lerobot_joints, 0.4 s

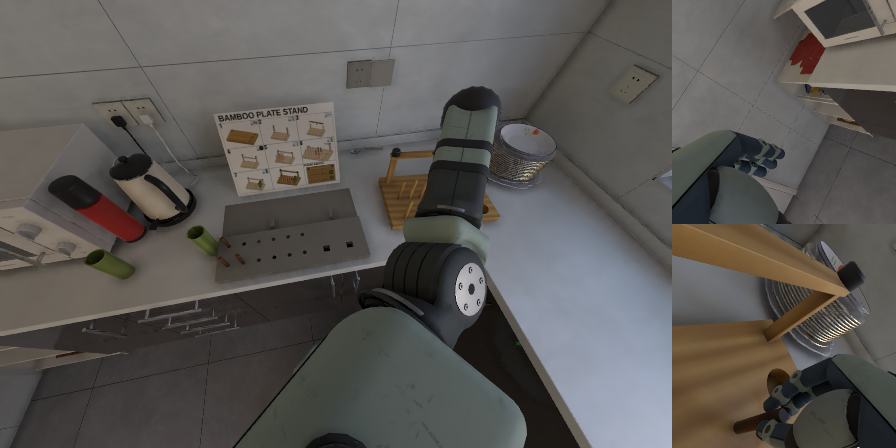R joints 132 61 -50 73 13 -7 38, 153 -782 891, -1 0 -100, -37 -93 0, 5, tips 13 30 105, 20 48 105, 5 47 105, -8 36 48. L joints 157 -8 -58 120 -31 -10 6, 411 455 1155, 0 0 -100, -82 -58 -1, 81, tips 13 10 103, 18 -89 104, 3 -89 105, -11 -90 102. Torso joints 780. Base. Head -48 56. Camera 100 -54 1501, 37 -41 -83, -74 -67 0
{"right_j1.pos": 131.7, "right_j2.pos": 61.3, "right_j3.pos": -50.3, "right_j4.pos": 73.2, "right_j5.pos": 13.0, "right_j6.pos": -7.5, "right_j7.pos": 37.9, "right_grip.pos": 6, "right_thumb_x.pos": 13.2, "right_thumb_y.pos": 29.9, "right_thumb_z.pos": 104.5, "right_index_x.pos": 19.9, "right_index_y.pos": 48.1, "right_index_z.pos": 105.1, "right_middle_x.pos": 5.0, "right_middle_y.pos": 47.3, "right_middle_z.pos": 104.8, "right_ring_x.pos": -8.3, "right_ring_y.pos": 35.7, "right_ring_z.pos": 48.1, "left_j1.pos": 157.1, "left_j2.pos": -8.0, "left_j3.pos": -57.8, "left_j4.pos": 120.3, "left_j5.pos": -30.9, "left_j6.pos": -10.4, "left_j7.pos": 6.1, "left_grip.pos": 100, "left_thumb_x.pos": 12.7, "left_thumb_y.pos": 10.3, "left_thumb_z.pos": 103.3, "left_index_x.pos": 17.7, "left_index_y.pos": -89.0, "left_index_z.pos": 104.3, "left_middle_x.pos": 3.3, "left_middle_y.pos": -89.5, "left_middle_z.pos": 105.3, "left_ring_x.pos": -10.6, "left_ring_y.pos": -90.1, "left_ring_z.pos": 102.1, "t1.pos": 780.3, "forward.pos": 0.0, "left.pos": 0.0, "turn_left.pos": 0.0, "pan.pos": -48.0, "tilt.pos": 56.5}

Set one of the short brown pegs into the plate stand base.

{"right_j1.pos": 131.6, "right_j2.pos": 61.4, "right_j3.pos": -50.2, "right_j4.pos": 73.1, "right_j5.pos": 13.0, "right_j6.pos": -7.5, "right_j7.pos": 37.8, "right_grip.pos": 11, "right_thumb_x.pos": 13.2, "right_thumb_y.pos": 27.7, "right_thumb_z.pos": 104.8, "right_index_x.pos": 19.9, "right_index_y.pos": 49.3, "right_index_z.pos": 105.1, "right_middle_x.pos": 5.6, "right_middle_y.pos": 49.2, "right_middle_z.pos": 104.8, "right_ring_x.pos": -8.2, "right_ring_y.pos": 35.8, "right_ring_z.pos": 48.2, "left_j1.pos": 157.1, "left_j2.pos": -8.0, "left_j3.pos": -57.8, "left_j4.pos": 120.3, "left_j5.pos": -30.9, "left_j6.pos": -10.4, "left_j7.pos": 6.1, "left_grip.pos": 100, "left_thumb_x.pos": 12.6, "left_thumb_y.pos": 10.3, "left_thumb_z.pos": 103.3, "left_index_x.pos": 17.8, "left_index_y.pos": -89.0, "left_index_z.pos": 104.3, "left_middle_x.pos": 3.3, "left_middle_y.pos": -89.5, "left_middle_z.pos": 105.3, "left_ring_x.pos": -10.6, "left_ring_y.pos": -90.1, "left_ring_z.pos": 102.1, "t1.pos": 780.2, "forward.pos": 0.0, "left.pos": 0.1, "turn_left.pos": 0.0, "pan.pos": -47.8, "tilt.pos": 56.5}
